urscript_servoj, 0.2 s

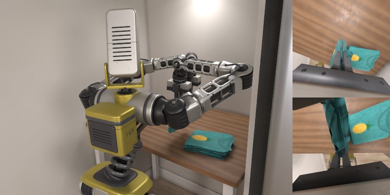R joints 115 39 -89 122 -65 89 -97, 324 -93 1017, 2 9 -100, 2 -100 -9, 8. L joints 108 -11 -90 53 105 -102 -113, 457 -90 1017, 0 8 -100, 2 -100 -8, 7. Torso joints 338. Base. Camera -678 -582 1424, 79 53 -31, 54 -84 -6
servoj([2.0044, 0.6818, -1.5467, 2.1220, -1.1346, 1.5543, -1.6953]) # right
rq_move(236) # right
servoj([1.8887, -0.1969, -1.5755, 0.9326, 1.8296, -1.7780, -1.9806]) # left
rq_move(238) # left
set_torso([0.338])
set_base([0.000, 0.000, 0.0000])

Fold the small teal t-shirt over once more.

servoj([2.0073, 0.6562, -1.5496, 2.1041, -1.1317, 1.5488, -1.7147]) # right
rq_move(244) # right
servoj([1.8869, -0.1616, -1.5735, 0.9678, 1.8283, -1.7795, -1.9573]) # left
set_base([0.000, 0.000, -0.0217])
